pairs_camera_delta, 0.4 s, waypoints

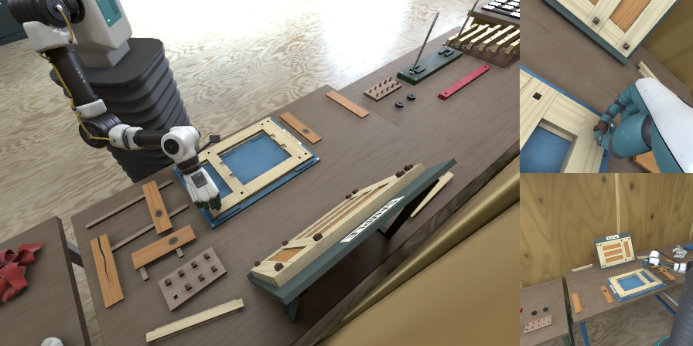R -140 99 805, 9 65 76, 55 60 -58, 1, tips 15 36 124, 16 60 125, 7 45 63, -10 43 56, -22 42 51. Base. Camera 1560, -6 -61 -79

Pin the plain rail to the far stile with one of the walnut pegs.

position x=-1 y=-5 z=-6 rotation rx=+0.1 ry=-0.6 rz=-0.2 grip=+4 thumb thumb_x=+0 thumb_y=-2 thumb_z=+0 index index_x=+0 index_y=+2 index_z=+0 middle middle_x=+0 middle_y=+0 middle_z=+0 ring ring_x=+0 ring_y=+0 ring_z=+0 little little_x=+1 little_y=+0 little_z=+0 | base forward=+0 left=+0 turn_left=+0.0
